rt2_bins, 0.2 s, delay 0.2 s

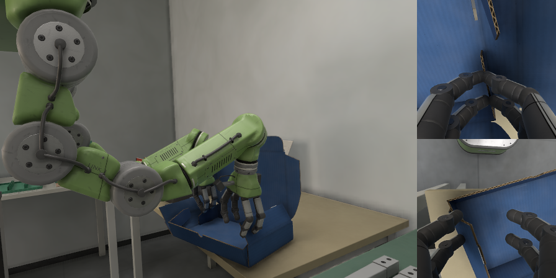R 482 -145 104, -1 19 -98, -3 98 19, 56, tips 19 -38 147, 18 34 147, -18 34 146, -18 -38 147. L 542 147 60, 12 1 -99, -5 100 0, 0, tips 18 1 145, 18 -8 148, -18 -2 146, -18 11 146. Base. Camera 59 -738 388, 49 87 -7, 87 -50 -4

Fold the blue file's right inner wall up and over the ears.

0 137 139 128 123 128 128 156 128 129 128 128 128 128 128 128 128 128 130 128 128 128 128 128 128 128 255 128 128 128 128 128 128 128 128 128 128 128 128 128 128 128
